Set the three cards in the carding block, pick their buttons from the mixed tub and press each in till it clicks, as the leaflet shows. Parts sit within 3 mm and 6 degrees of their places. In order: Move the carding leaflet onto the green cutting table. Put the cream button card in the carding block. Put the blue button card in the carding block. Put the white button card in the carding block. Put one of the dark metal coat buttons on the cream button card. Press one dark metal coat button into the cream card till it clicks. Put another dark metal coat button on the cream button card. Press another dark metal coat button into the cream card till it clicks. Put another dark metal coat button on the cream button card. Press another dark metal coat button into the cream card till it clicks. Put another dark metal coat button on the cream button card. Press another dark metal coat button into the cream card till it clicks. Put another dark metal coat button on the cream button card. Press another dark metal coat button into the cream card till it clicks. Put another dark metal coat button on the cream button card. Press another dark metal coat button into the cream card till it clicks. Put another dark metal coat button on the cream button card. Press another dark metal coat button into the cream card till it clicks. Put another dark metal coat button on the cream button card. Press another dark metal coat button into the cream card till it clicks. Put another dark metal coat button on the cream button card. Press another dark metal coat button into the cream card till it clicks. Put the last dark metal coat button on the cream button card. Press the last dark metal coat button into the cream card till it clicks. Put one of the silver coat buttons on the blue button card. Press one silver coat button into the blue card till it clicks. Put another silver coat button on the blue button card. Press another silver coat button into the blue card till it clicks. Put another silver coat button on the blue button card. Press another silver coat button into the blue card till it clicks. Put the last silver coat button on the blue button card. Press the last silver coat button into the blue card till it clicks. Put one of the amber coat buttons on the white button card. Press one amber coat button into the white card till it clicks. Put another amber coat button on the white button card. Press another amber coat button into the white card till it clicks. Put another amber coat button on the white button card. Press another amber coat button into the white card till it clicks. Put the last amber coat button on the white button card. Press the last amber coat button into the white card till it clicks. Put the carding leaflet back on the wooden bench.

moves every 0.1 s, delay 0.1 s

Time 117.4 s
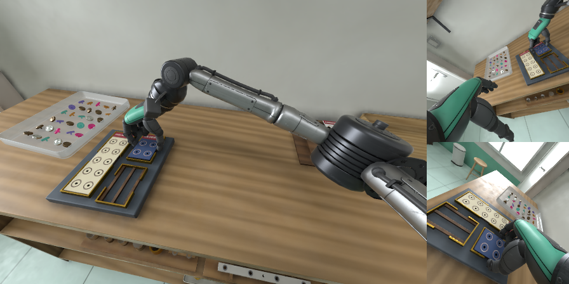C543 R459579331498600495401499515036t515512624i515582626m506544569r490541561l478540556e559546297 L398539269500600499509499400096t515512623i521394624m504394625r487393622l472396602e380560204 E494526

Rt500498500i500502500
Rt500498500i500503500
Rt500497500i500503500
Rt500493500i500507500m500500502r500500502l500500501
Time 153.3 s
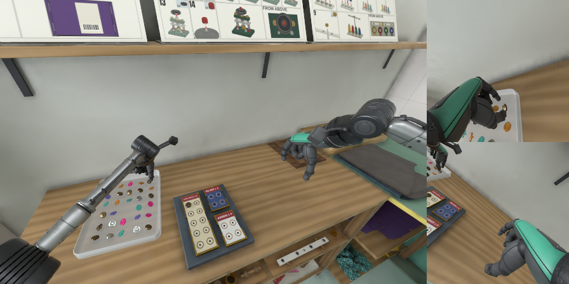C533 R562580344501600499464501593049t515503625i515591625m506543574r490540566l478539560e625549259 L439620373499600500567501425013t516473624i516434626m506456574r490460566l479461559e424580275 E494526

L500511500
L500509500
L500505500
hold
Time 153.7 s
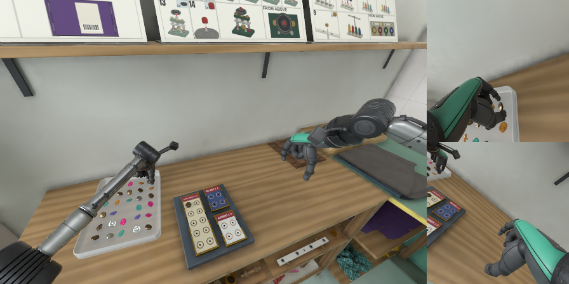C533 R562580344501600499464501593049t515503625i515591625m506543574r490540566l478539560e625549259 L439625373499600500566501425013t516473624i516434626m506456574r490460566l479461559e425581275 E494526

hold
Li499500500
Lt500498500i500504500
Lt499496500i500505500
Lt499496500
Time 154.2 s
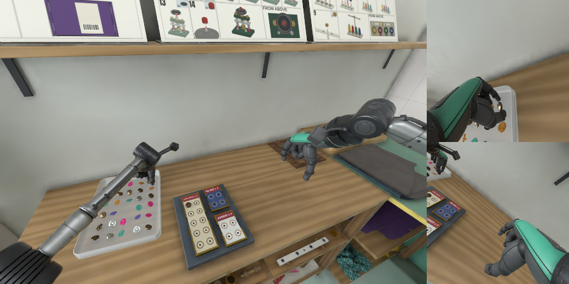C533 R562580344501600499464501593049t515503625i515591625m506543574r490540566l478539560e625549259 L439625373499600500566501425011t516472624i515435626m506456574r490460566l479461559e425581274 E494526

Lt499499500i500503499
Lt500499500i500503499m500500499r500500499
Li500503499m500500498r500500498l500500499
Lt500498500
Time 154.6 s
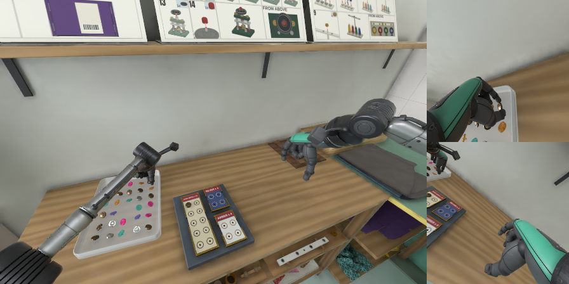C533 R562580344501600499464501593049t515503625i515591625m506543574r490540566l478539560e625549259 L439625373499600500566501425008t515470625i515439625m506456574r490460566l479461559e425581274 E494526

hold
Lm500500499
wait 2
L500496500
L500490499
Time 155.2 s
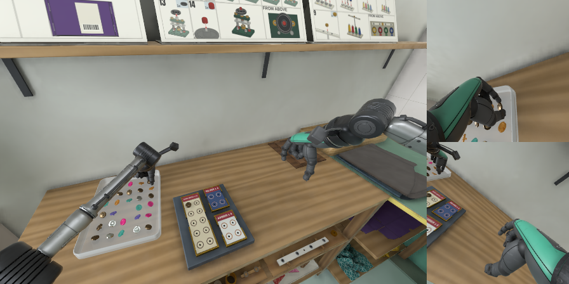C533 R562580344501600499464501593049t515503625i515591625m506543574r490540566l478539560e625549259 L439625373499600500566501425008t515470625i515439625m507456572r490460564l479461558e425581274 E494526

L502482498500502500500
L507477496500505500500
L520478489500513500500
L534483481500521500500e487505490
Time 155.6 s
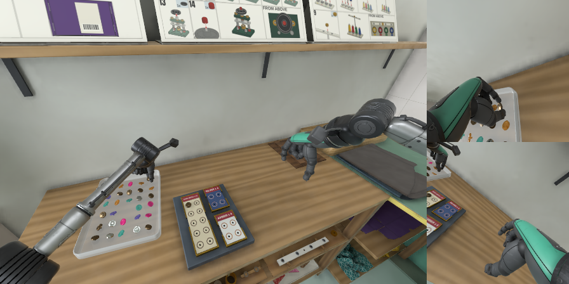C533 R562580344501600499464501593049t515503625i515591625m506543574r490540566l478539560e625549258 L441619372499600500564501423008t515470625i515439625m507456572r490460564l479461558e423581274 E494526

L545489473500527500500
L550491470499531500500
L553495469499532500500
L554498469499531500500
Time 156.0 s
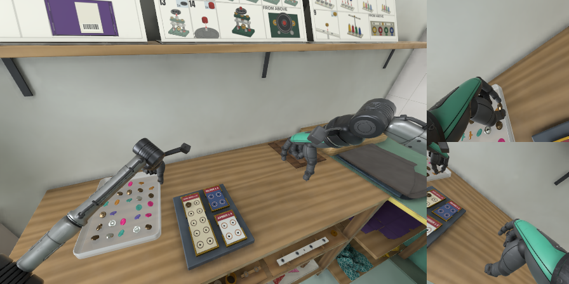C533 R562580344501600499464501593049t515503625i515591625m506543574r490540566l478539560e625549259 L457614363498600500534501406008t515470625i515439625m507456572r490460564l479461558e419583270 E494526

L554502468500530499500
L553504469500529499500
L546507473499524499500e502504497
L538509479499519499500
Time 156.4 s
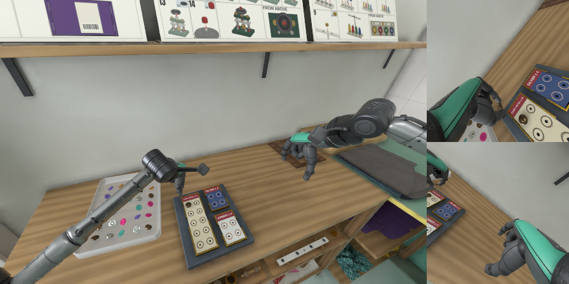C533 R562580344501600499464501593049t515503625i515591625m506543574r490540566l478539560e625549259 L479614350498600501492501400008t515470625i515439625m507456572r490460564l479461558e419587266 E494526

L523511487500511500500
L512511493500505500500
L504509497
L501506499
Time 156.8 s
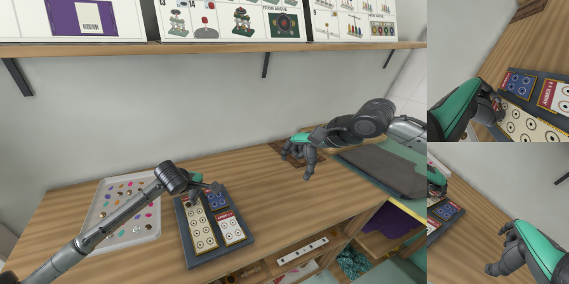C533 R562580344501600499464501593049t515503625i515591625m506543574r490540566l478539560e625549259 L490618344498600501474500403008t515470625i515439625m507456572r490460564l479461558e420588266 E494526

L500503500500500499500
hold
hold
hold
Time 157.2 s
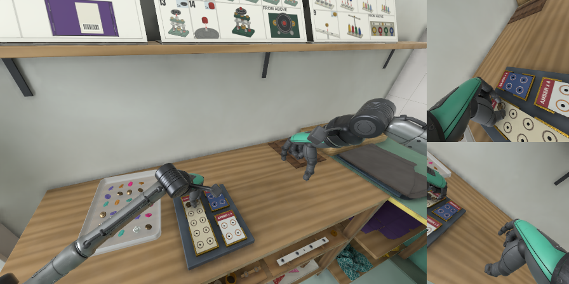C533 R562580344501600499464501593049t515503625i515591625m506543574r490540566l478539560e625549259 L490619344499600500473500404008t514470625i515439625m507456572r490460564l479461558e420589265 E494526

hold
hold
L500500501
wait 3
Lt500499500i500501500
Lt500501500i500501500
Li500499500
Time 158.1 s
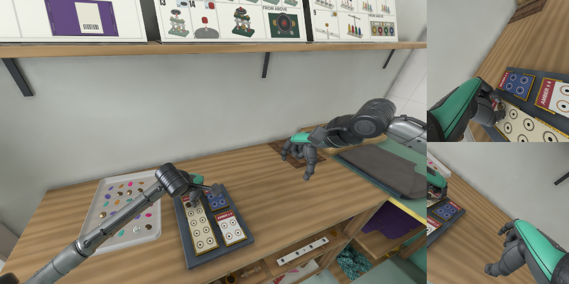C533 R562580344501600499464501593049t515503625i515591625m506543574r490540566l478539560e625549259 L490619344499600500474500404008t515471625i515439625m507456572r490460564l479461558e420589265 E494526

Lt500502500i500498500
Lt500503500i500497500
Lt500504500i500497500
Lt500505500i499495500m500500501r500500501l500500501
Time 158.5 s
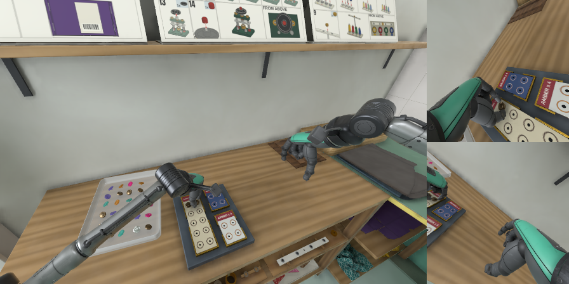C533 R562580344501600499464501593049t515503625i515591625m506543574r490540566l478539560e625549259 L490619344499600500474500404011t514472625i516437625m507456572r490460564l479461558e420589265 E494526

hold
Lt501503500m500500502
Li500497500r500500501
Lt501500499i500497500
Li500496500
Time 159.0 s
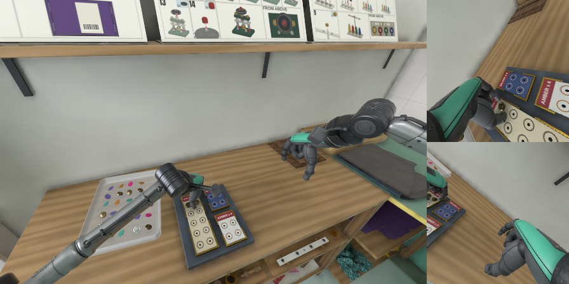C533 R562580344501600499464501593049t515503625i515591625m506543574r490540566l478539560e625549259 L490619344499600500474500404016t515476624i515434625m507456574r490460566l478461559e420589265 E494526

Lt500499500
Lt500499500i500496501
hold
L500497499499500500500t500501500i500494501
L500492497497500501500i500493501
L499490493494500502500
L498492487491500502500i500501500
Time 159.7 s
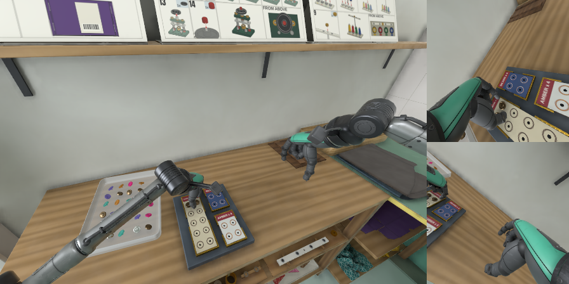C533 R562580344501600499464501593049t515503625i515591625m506543574r490540566l478539560e625549259 L490617343498600498474498404019t515476624i515427626m507456574r490460566l478461559e420588266 E494526

L498498486491500502500
L499503492i500503499
L499506498
L499507500499500500500
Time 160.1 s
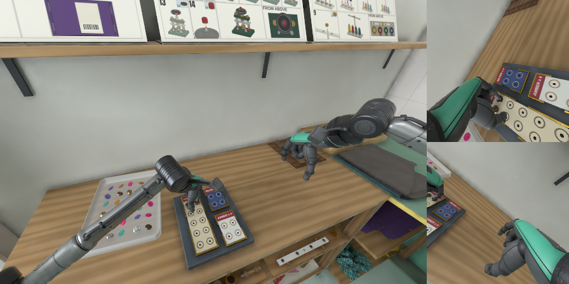C533 R562580344501600499464501593049t515503625i515591625m506543574r490540566l478539560e625549259 L489617339496599489474488404019t515476624i515430625m507456574r490460566l478461559e421587267 E494526

L499507500
Li499500501
Li499500501
hold
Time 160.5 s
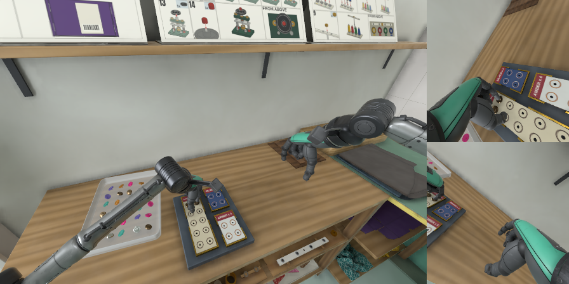C533 R562580344501600500464501593049t515503625i515591625m506543574r490540566l478539560e625549259 L489618339497599489474488404018t515477624i515431625m507456574r490460566l478461559e421588267 E494526

Li500499501
Li500498501
L499503498t500499500i500499500
L500498499t500498500i500501500m500500499r500500499
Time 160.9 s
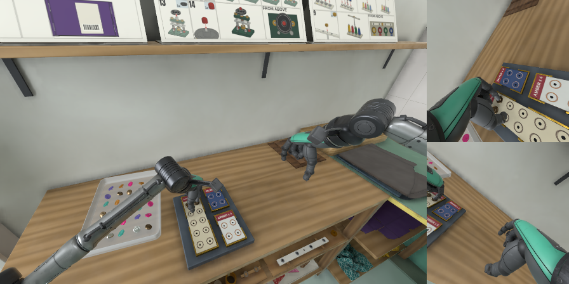C533 R562580344501600499464501593049t515503625i515591625m506543574r490540566l478539560e625549259 L489618339497599489474489404018t515476624i515432625m507456574r490460566l478461559e421588267 E494526

L494492501499497501500l501500499
L483486505501493501500t500499500m500500498r500499498
L467486509503487500500t500499500i500501500
L452492511504481500500i500501500m500500501r500500501l500500501
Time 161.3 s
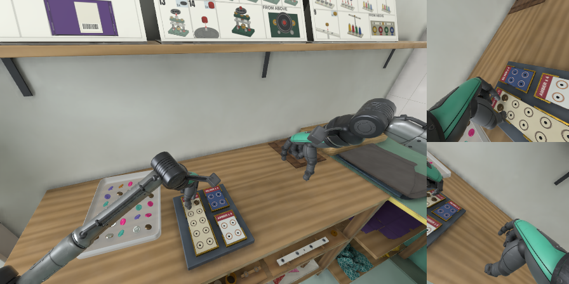C533 R562580344501600499464501593049t515503625i515591625m506543574r490540566l478539560e624549258 L485614340496599489480489403015t515475624i515433625m507456573r490460565l479461558e420587267 E494526

L442498512505477500500i500501500
L439500513505476501500t500499500i500501500m500500501r500500501l500501500e476497485
L440501514505476501500m500500501l500500501e478495487
L440502514504476501500i500501500m499500500l500500499
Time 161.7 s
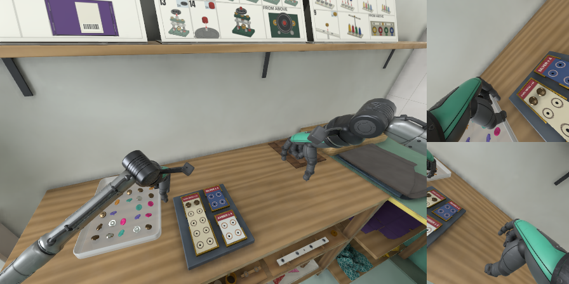C533 R562580344501600499464501593049t515503625i515591625m506543574r490540566l478539560e625549259 L462613346499600495512496401014t515474624i515433625m507456574r490460566l479461559e411586262 E494526

L440504513503476501500t500499500m499500501r500500501l500500501
L440506513502476501500i500501500m499500500r499500500l501500500
L440508514501476501500i499500500l500500501
L441510514500476501500
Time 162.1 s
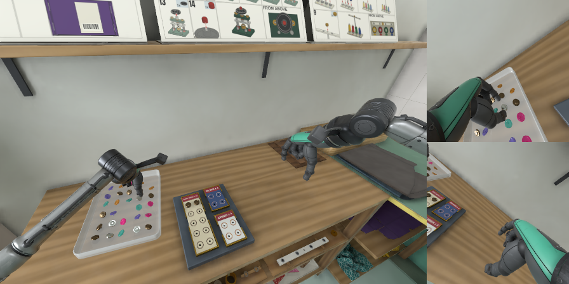C533 R562580344501600499464501593049t515503625i515591625m506543574r490540566l478539560e625549259 L437615352499600499545499410013t516473624i516434625m506456574r490460566l479461559e405585258 E494526

L448509512500479500500
L460507509500483500500
L476503505500490501500r501500500
L490501502500495501500
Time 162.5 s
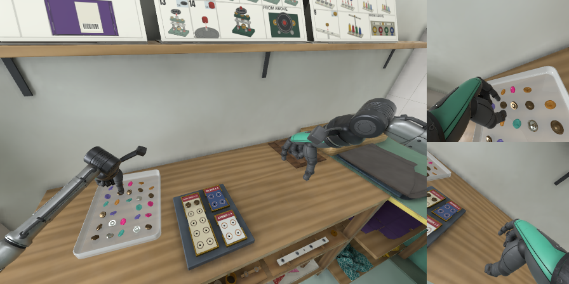C533 R562580344501600499464501593049t515503625i515591625m506543574r490540566l478539560e625549258 L418619356500600498567499426013t516473624i515434625m506457574r490460566l478461560e405584258 E494526

hold
hold
hold
hold
L500504500501501500500e497498499
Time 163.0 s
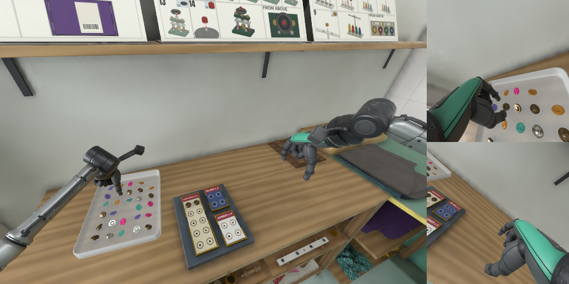C533 R562580344501600499464501593049t515503625i515591625m506543574r490540566l478539560e625549259 L416619356499600498569499428013t516473624i515434625m506457574r490460566l478461560e405583259 E494526

L500509501
L499512500
L500513500
L500511500i501500500
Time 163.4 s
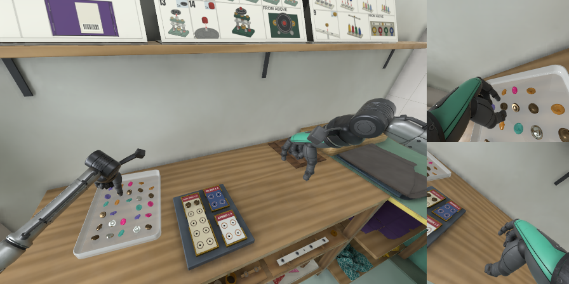C533 R562580344501600499464501593049t515503625i515591625m506543574r490540566l478539560e625549259 L416622357499600499568500427013t516473624i515434625m506457574r490460566l478461560e404583258 E494526

L500509500
L499505500
Li499500500m501500500
L500500500
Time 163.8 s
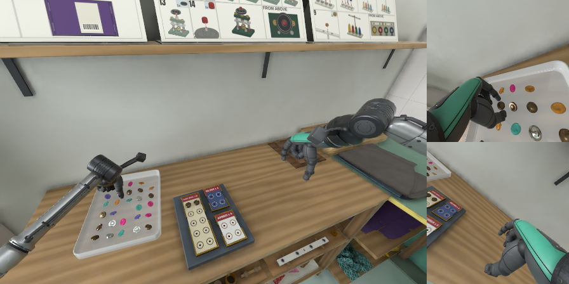C533 R562580344501600499464501593049t515503625i515591625m506543574r490540566l478539560e625549259 L416626357499600499568500427013t516473624i516434625m506457574r491460566l478461560e405584257 E494526

hold
Lt500498500i500503500
Lt499496500i500505500
Lt499496500
Lt499496500
Lt500499500l500500499
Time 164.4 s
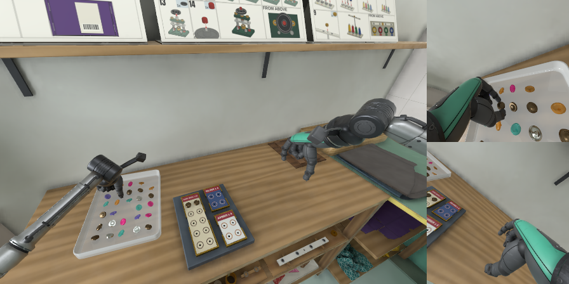C533 R562580344501600499464501593049t515503625i515591625m506543574r490540566l478539560e625549259 L416626357499600499568500427008t515470624i515437626m507457574r490460566l478461560e405584257 E494526

Lt500499499i500503499m500500499r500500499
Ll501500498
Lt501498499m500500498r500500498
hold
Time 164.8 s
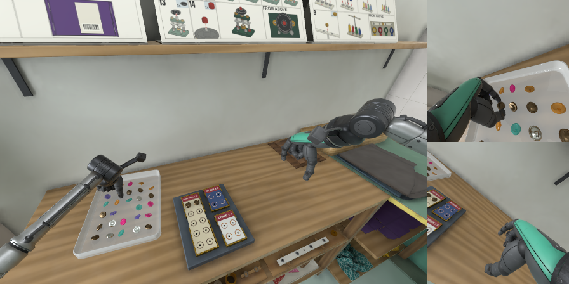C533 R562580344501600499464501593049t515503625i515591625m506543574r490540566l478539560e625549259 L416626357499600499568500427008t515470624i515438625m507456573r491460565l479461558e405584257 E494526

hold
L500495499t500498500
L501489499500501500500
L503481499500502500500
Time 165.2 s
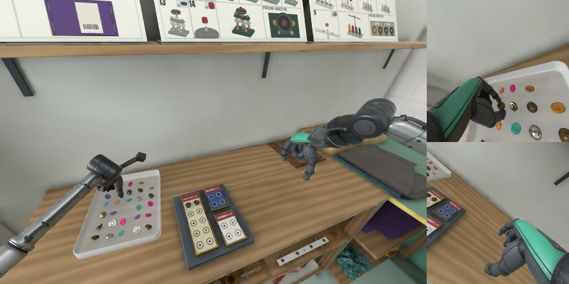C533 R562580344501600499464501593049t515503625i515591625m506543574r490540566l478539560e625549258 L416625356499600499568500427008t515470624i515438625m507456572r491460564l479461558e405584257 E494526

L509477497500505500500
L524479492500511500500
L540485487500518500500
L552490482500523500500
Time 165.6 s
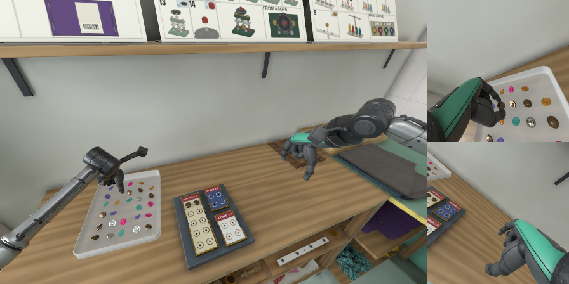C533 R562580344501600499464501593049t515503625i515591625m506543574r490540566l478539560e625549258 L423616354499600500560500420008t515470624i515438625m507456572r491460564l479461558e404583257 E494526

L557492481500526500500e498502496
L560494480499527500500
L560496480499527500500
L561498480499526499500
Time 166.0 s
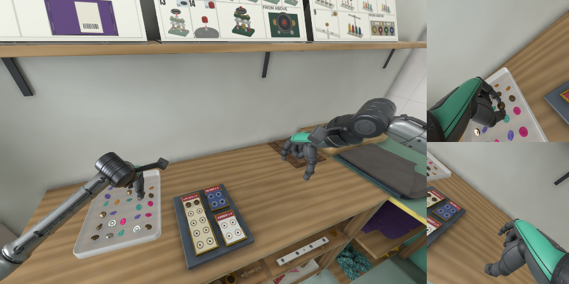C533 R562580344501600499464501593049t515503625i515591625m506543574r490540566l478539560e625549259 L446613346498600500528500404008t515470624i515438625m507456572r491460564l479461558e403584255 E494526

L561501480500525499500
L561503480500524499500
L559505480500523499500
L552506482499520500500e514504508
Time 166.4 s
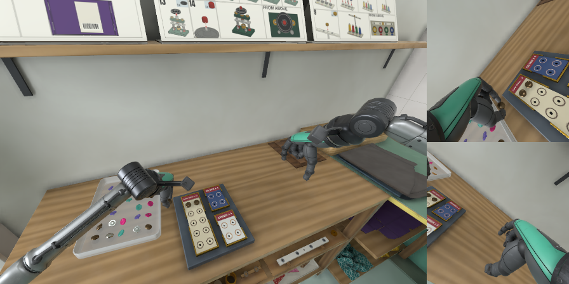C533 R562580344501600499464501593049t515503625i515591625m506543574r490540566l478539560e625549259 L471614338499600500493500400008t515470624i515438625m507456572r491460564l479461558e408587257 E494526

L543508486500515500500
L527509491500509499500
L514511495500504499500
L504509498
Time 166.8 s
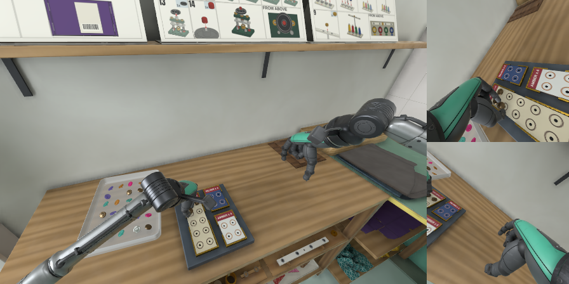C533 R562580344501600499464501593049t515503625i515591625m506543574r490540566l478539560e624549258 L486617333499600500474500403008t515470624i515438625m507456572r491460564l479461558e413589259 E494526

L501506500
hold
L500501500
hold
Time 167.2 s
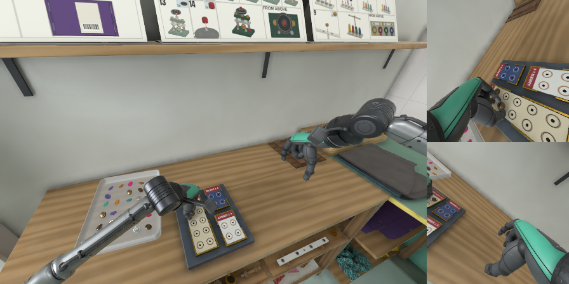C533 R562580344501600499464501593049t515503625i515591625m506543574r490540566l478539560e625549259 L487619333499600500474500403008t515470624i515439625m507456572r491460564l479461558e414590259 E494526

hold
hold
L499500500
hold
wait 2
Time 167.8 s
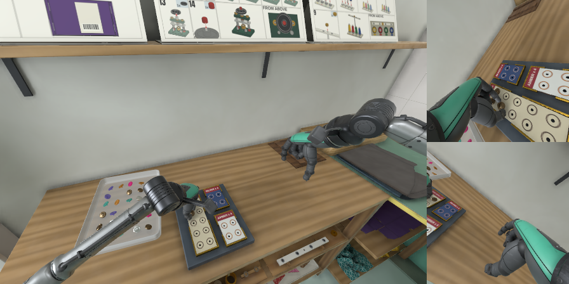C533 R562580344501600499464501593049t515503625i515591625m506543574r490540566l478539560e625549259 L487619333499600500474500403008t515470624i515439625m507456572r491460564l479461558e414590259 E494526

Lt500499500i500501500
Lt500501500i500501500
Li500499500
Lt500502500i500498500
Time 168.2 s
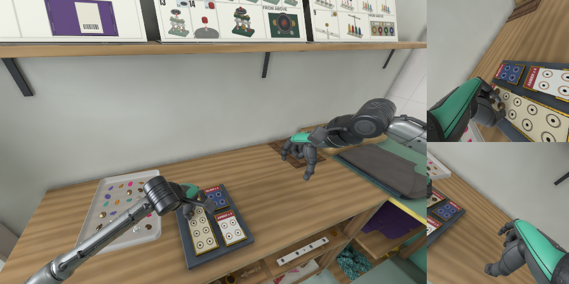C533 R562580344501600499464501593049t515503625i515591625m506543574r490540566l478539560e625549259 L487619333499600500474500403009t515471624i515439625m507456572r491460564l479461558e414590259 E494526

Lt500502500i500497500
Lt500503500i499496500
Lt500503500i499495500
Lt500503500
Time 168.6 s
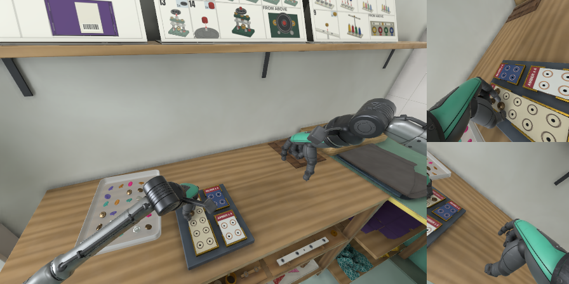C533 R562580344501600499464501593049t515503625i515591625m506543574r490540566l478539560e625549259 L487619333499600500474500403012t515474624i515436625m507456572r491460564l479461558e414590259 E494526

Li500497500
Li500498500
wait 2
Lt501501500
Lt500498500m499500502r499500502l500500501
Lm499500501r499500501
L500497499499500500500
L499492497498500501500t500501500i500499500m500500501
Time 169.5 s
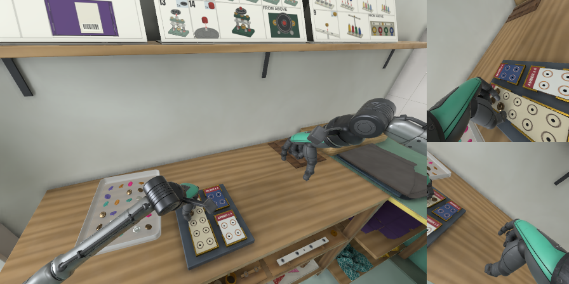C533 R562580344501600499464501593049t515503625i515591625m506543574r490540566l478539560e625549259 L487619333499600500474500403015t515474624i515432625m506457573r490460565l479461559e414590259 E494526

L498490493495501501500i500498500r500500501l500500501
L495492487491501502500t500502500
L495498487490500502500
L497503493
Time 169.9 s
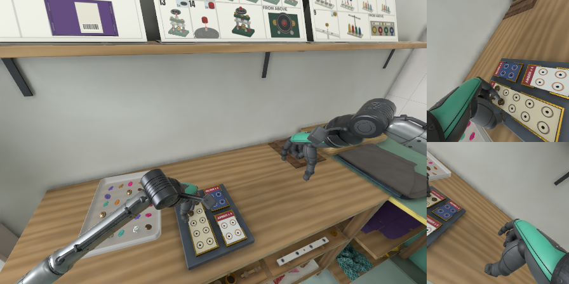C533 R562580344501600499464501593049t515503625i515591625m506543574r490540566l478539560e625549259 L485616329497600491473491404017t515476624i515431625m506457574r490460566l479461560e414589260 E494526

L500506498
L500507500
L500507500
hold
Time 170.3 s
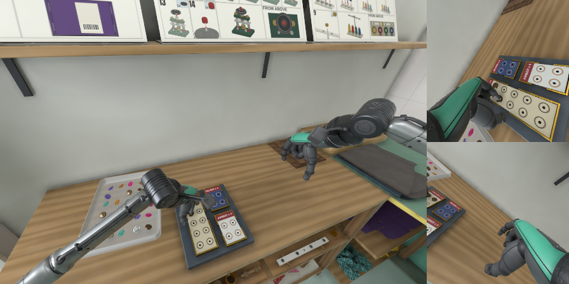C533 R562580344501600499464501593049t515503625i515591625m506543574r490540566l478539560e625549259 L485618328497599489474488404017t515476624i515432625m506457574r490460566l479461560e414589260 E494526

L499506499499500501500i499498501
hold
Li499496502
L499503499t500497500i500501501
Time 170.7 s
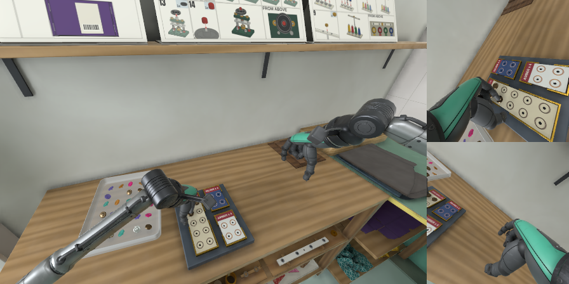C533 R562580344501600499464501593049t515503625i515591625m506543574r490540566l478539560e625549259 L485618329497599489474489404016t515476624i515433625m506457574r490460566l479461560e414589260 E494526

L499497499t500498500i500499501r500500499l500500499
L494492503499496501500t500497500i500501500m500500499
L485487509501489500500t500498500r500500498
L472487515503479501500t500498500m500500498l501500499
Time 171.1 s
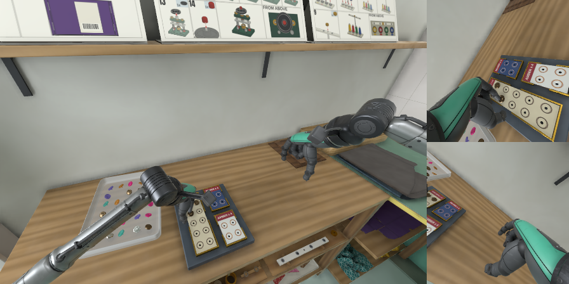C533 R562580344501600499464501593049t515503625i515591625m506543574r490540566l478539560e625549258 L483616329496599488477488403014t515473624i515432626m506457573r490460565l478461559e414589261 E494526

L460493519504471501500t500501500m500500501r500500501l501500501
L453498523505466501500t500501500
L450500524505464501500l500500501e496498499
L451500524505464502500e499497503
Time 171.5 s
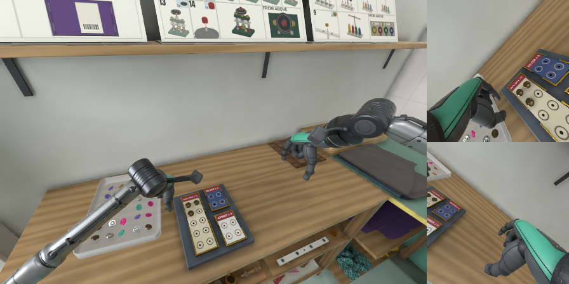C533 R562580344501600499464501593049t515503625i515591625m506543574r490540566l478539560e625549259 L467613337500600493518494402013t515473624i515433625m506457574r490460566l479461559e412588260 E494526

L451500525505464502500e503497506
L451503525503464502500e507498509
L451506525502463501500e511497513
L451509525501463501500e513495516
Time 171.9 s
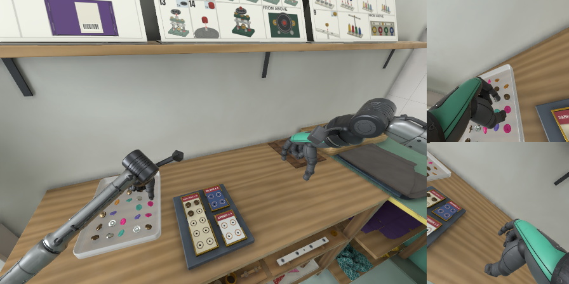C533 R562580344501600499464501593049t515503625i515591625m506543574r490540566l478539560e625549259 L447614348500600498564499423013t515473624i515433625m506457574r490460566l479461559e413587262 E494526

L451510525501463501500e516491519
L457508522500468501500
L467506517500475501500
L480504511500484501500
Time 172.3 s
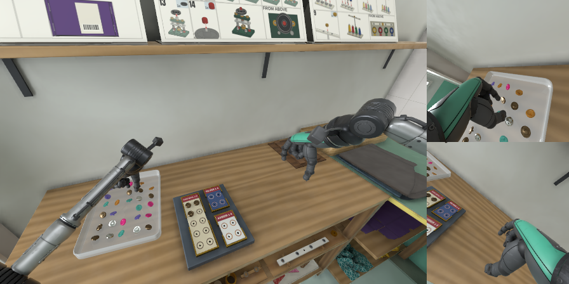C533 R562580344501600499464501593049t515503625i515591625m506543574r490540566l478539560e625549258 L429618357500600499592500461013t515473624i515433625m506457574r490460566l479461559e418584269 E494526

L491502505
hold
hold
hold
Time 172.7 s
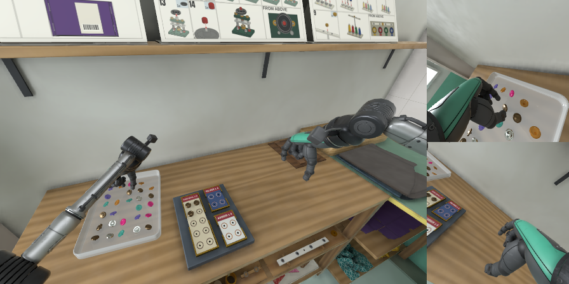C533 R562580344501600499464501593049t515503625i515591625m506543574r490540566l478539560e625549259 L425619359499600499596500471013t515473624i515433625m506457574r490460566l479461559e421582272 E494526

L500504500
L500509499501501500500
L500512499
L500512499
